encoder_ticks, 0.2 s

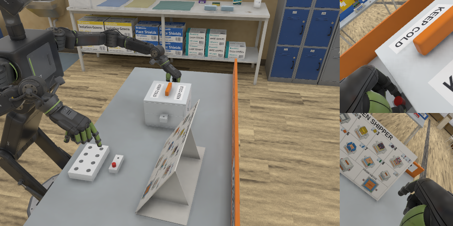R joints 78 79 -59 111 76 -77 31, 466 -387 298, 0 0 -100, 100 0 0, 69, tips 15 -11 123, 15 102 124, 7 43 74, -10 40 67, -21 39 60. L joints 69 52 -76 68 85 -44 2, 621 343 105, 0 -12 -99, -98 21 -3, 2, tips 16 -35 124, 17 -61 125, 6 -45 63, -10 -43 56, -22 -41 51. Torso joints 466. Base. Camera 879 -984 865, -17 81 -57, 98 20 -1
2936,2951,1376,3308,2911,1174,2398,69,15,-11,123,15,102,124,7,43,74,-10,40,67,-21,39,60,2836,2645,1179,2820,3019,1551,2067,2,16,-35,124,17,-61,125,6,-45,63,-10,-43,56,-22,-41,51,466,0,0,2048

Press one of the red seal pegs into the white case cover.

2936,2942,1376,3317,2904,1168,2414,48,15,3,124,15,87,125,7,43,74,-10,40,66,-21,39,59,2832,2643,1177,2819,3017,1548,2066,0,19,-65,110,21,-32,111,6,-44,63,-10,-43,56,-22,-41,51,466,0,0,2048
